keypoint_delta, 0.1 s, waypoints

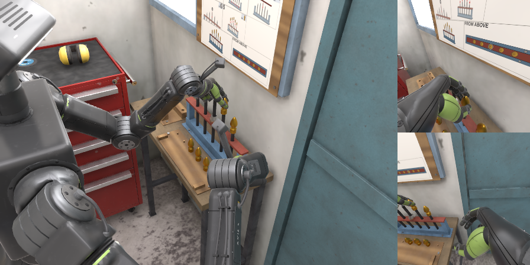R 114 579 610, -22 74 64, 95 0 32, 40, tips 15 19 124, 24 75 125, 6 74 125, -10 40 66, -22 39 60. L 90 570 897, 60 80 6, 8 1 -100, 14, tips 17 -32 124, 24 -60 125, 5 -62 125, -10 -43 56, -22 -42 51. Base. Camera 818, 1 61 79, 100 -1 0

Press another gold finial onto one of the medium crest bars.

R501500501495501498504501501t500500500i500500500m500500500r500500500l500500500 L499510500500500514502501487t503470487i497516494m500515493r500500500l500500500 B500500499
